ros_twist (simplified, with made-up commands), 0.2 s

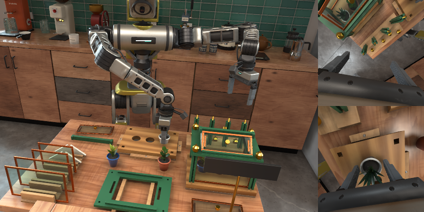R 377 89 54, 0 0 -100, 97 -24 0, 64. L 421 390 281, 0 0 -100, -94 -34 0, 110. Base. Camera 1379 -76 735, -88 12 -46, 11 99 5

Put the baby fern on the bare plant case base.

right_twist: {linear: {x: 0.000, y: 0.000, z: 0.000}, angular: {x: 0.00, y: 0.00, z: 0.00}}
right_gripper: {position: 0.066}
left_twist: {linear: {x: 0.000, y: 0.000, z: 0.000}, angular: {x: 0.00, y: 0.00, z: 0.00}}
left_gripper: {position: 0.110}
cmd_vel: {linear: {x: 0.000, y: 0.000}, angular: {z: 0.00}}
